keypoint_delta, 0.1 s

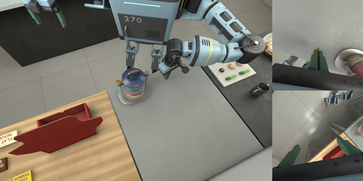R -380 477 607, 0 100 0, 98 0 -18, 110. L 163 739 495, -1 100 0, -82 0 -57, 3. Base. Camera 817, -1 88 48, 100 1 0

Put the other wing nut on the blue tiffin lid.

R500500500 L486479495511500497492500503 B500500500
